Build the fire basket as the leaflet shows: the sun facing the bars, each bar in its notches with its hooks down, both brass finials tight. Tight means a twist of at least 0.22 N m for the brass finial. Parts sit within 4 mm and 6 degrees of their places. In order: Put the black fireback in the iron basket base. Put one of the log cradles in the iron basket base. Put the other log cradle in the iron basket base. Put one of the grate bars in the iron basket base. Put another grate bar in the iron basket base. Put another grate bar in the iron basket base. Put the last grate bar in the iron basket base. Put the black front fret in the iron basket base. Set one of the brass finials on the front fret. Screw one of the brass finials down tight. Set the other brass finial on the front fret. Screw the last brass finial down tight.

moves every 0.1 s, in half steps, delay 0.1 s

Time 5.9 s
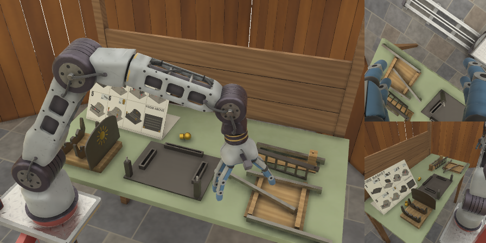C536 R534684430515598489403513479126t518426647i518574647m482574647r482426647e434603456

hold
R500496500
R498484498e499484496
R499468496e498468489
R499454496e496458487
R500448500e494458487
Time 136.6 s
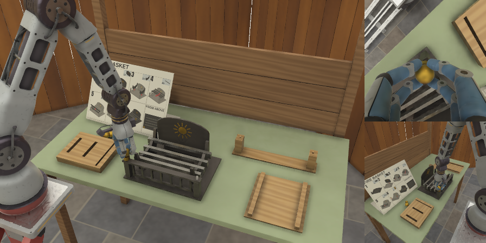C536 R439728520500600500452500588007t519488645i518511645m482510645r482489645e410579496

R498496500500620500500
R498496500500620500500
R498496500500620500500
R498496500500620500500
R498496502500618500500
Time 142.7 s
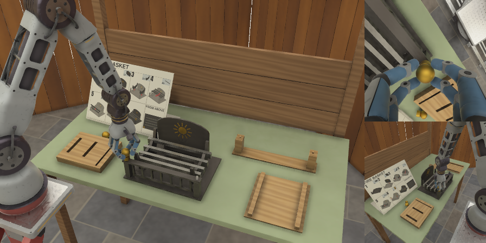C536 R439728520500600500413500450019t519482646i518518647m482516646r482483646e410579496

R500500500500552500500t500504498i500494498m500495498r500505498
R500500500500582500500t500509496i500487495m500488495r500512495
R500500500500606500500t500510496i500485494m500485494r500514494
R500498500500616500500t500509496m500486494r500514494
R500498500502620500500t499510496i500486494m500485494r500515494
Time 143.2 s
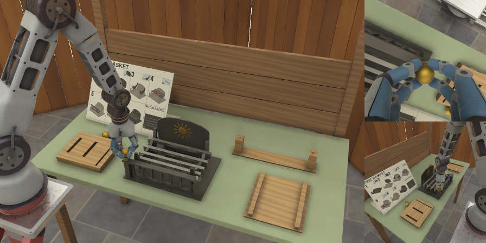C536 R439728519500600500400500505008t519488645i518512646m482511645r482488645e410579496

R500498500502620500500t499511495i500484492m500484492r500517492
R500498500500620500500i500483492m500483492r500518492
R500498500500620500500
R500496500500620500500r500517492
R498496500500620500500i500484492m500484492
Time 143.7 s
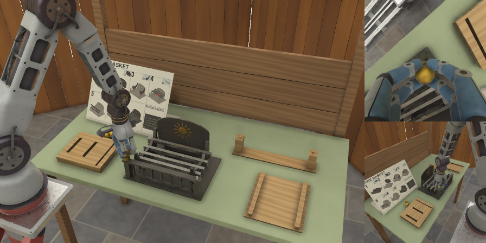C536 R439729520500600500459500591006t519489645i518511645m482510645r482489645e410579496

R498496500502620500500
R498496500502622500500
R498496500500622500500
R498496500500620502500
R498496502502620500500
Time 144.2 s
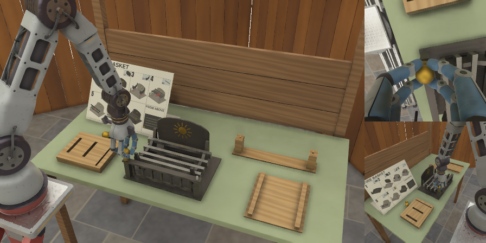C536 R439729519500600500563500578006t519489645i518511645m482510645r482489645e410579496

R498496502502620500500
R498496502500620500500
R498496502500620500500
R498496502500620500500
R500496502502620500500t500509496r500515493
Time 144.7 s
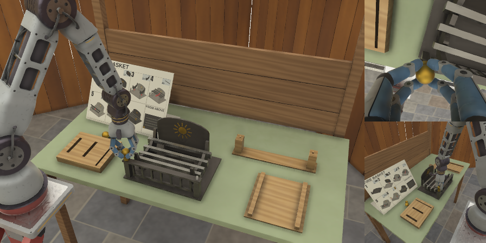C536 R439729519500600500598500479006t519489645i518511645m482511645r482490645e411579496

R500496502502620500500
R500496502500620500500
R500496502500620500500
R500496502500620500500
R500496502500622500500
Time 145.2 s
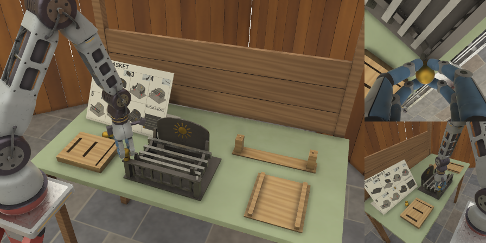C536 R439729519500600500537500407006t519489645i518511645m482510645r482490645e411579496

R500496502500622500500
R500496502500612498500
R500496502500570498500
R500494502500528500500
Rt499509496i500484493m500485493
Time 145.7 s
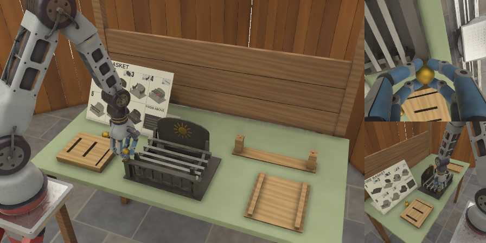C536 R439729519500600500436500423006t519489645i518511645m482510645r482490645e411579496

hold
Rt499507497i500488495m500489495r500511495
R500496500500496500500t500502499i500496498m500496498r500504498
R500496500500494500500t500499500i500500499m500501500r500499500
R500496502500490500500i500501500
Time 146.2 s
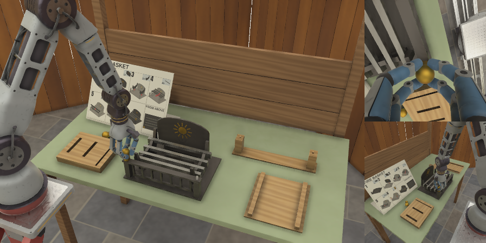C536 R439729519500600500435500424008t519488645i518512646m482511645r482488645e411579496

R500496502500484500500t500499500
R500496500500468500500t500499500i500500499m500501500r500500499
R500498500500448500500t500497500i500502500m500503500r500498500
R500498500500420500500t500495500i500503499m500505500r500496500
R500498500500394500500r500496500
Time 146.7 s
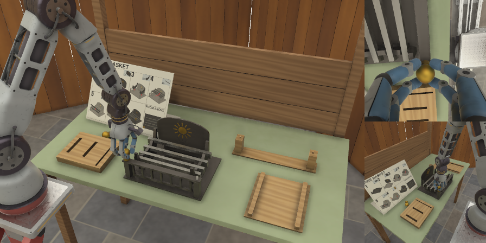C536 R439728520500600500461500408015t520485646i518516646m482514646r482486645e410579496

R500500500500382500500t500498500m500504500r500498500
R500500500500380500500m500501500
R500500500500380500500
R500500500500382500500r500499500
R500502500500382500500t499500500m500501500
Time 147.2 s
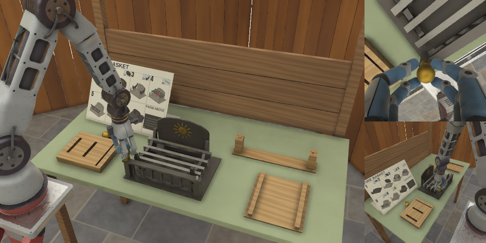C536 R439728520500600500562500422019t520482646i518518645m482517646r482483645e410578496

R500500500500380500500
R500500500500380500500
R500500500500380500500t500499501i500501501r500499501
R500500500500380500500t500498501i500502501m500501501r500498501
R500500500500380500500
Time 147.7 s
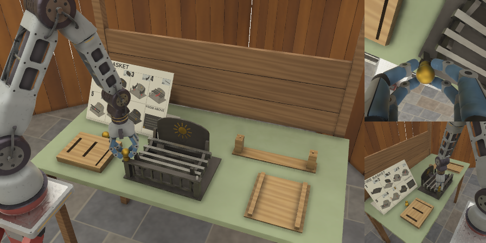C536 R439728520500600500598500520020t519482646i518518646m482518646r482482646e410579496

R500500500500380500500
R500500500500380500500m500501500
R500500500500380500500r500499500
R500500500498380500500
R500500500498380498500
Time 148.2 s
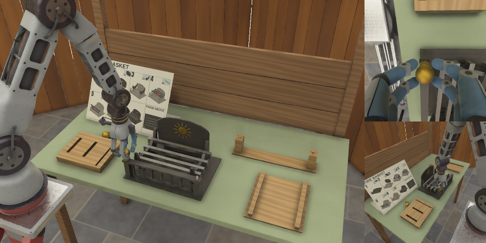C536 R439728520500600500527500596023t519481647i518519646m482520646r482480646e410579496

R500500500500382500500
R500500498500382500500
R500502500500380500500
R500500500500380500500
R500500500500380500500
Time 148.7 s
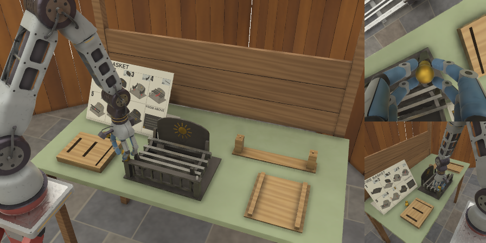C536 R439729520500600500427500568023t519481647i518519646m482520646r482480646e410579496

R500500500500380500500
R500500500498380498500
R500500500498380498500
R500500500500388500500
R500500500500430500500
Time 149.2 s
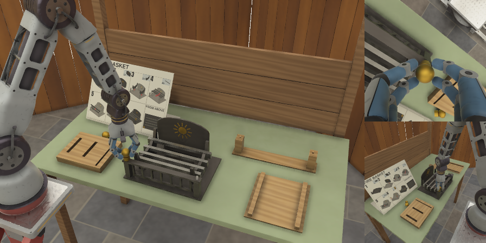C536 R439728520500600500406500466023t519481647i518519646m482520646r482480646e410579496

R500500500500474500500
hold
hold
R500500500500504500500t500502500i500499500m500499500r500501500
R500500500500512500500t500505500i500496500m500496500r500504500
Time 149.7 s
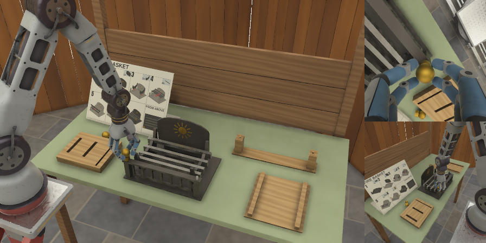C536 R439729520500600500415500448023t519481647i518519646m482520646r482480646e410579496

R500500500500530500500
R500500500500550500500t500505500i500496500m500496500r500504500
R500500500500580500500i500496500m500495500r500505500
R500500500500606500500t500503499i500497499m500497499r500503499
R500500500500618500500t500508497i500489496m500489496r500511496
